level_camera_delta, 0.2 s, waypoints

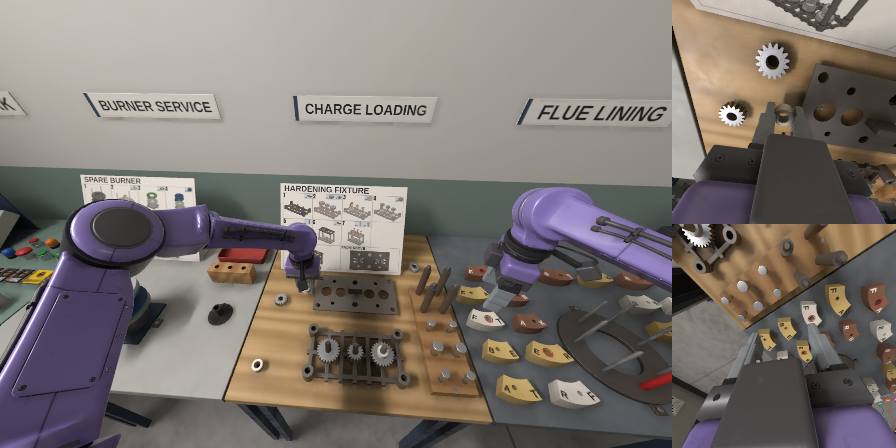R 336 416 283, 0 100 0, 45 0 89, 66. L -92 595 418, 0 100 1, 100 0 -5, 26. Base. Camera 1483, 0 63 78, 100 0 0

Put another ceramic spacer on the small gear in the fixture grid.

R500500500500499502500 L556456426500500500474 B500500501
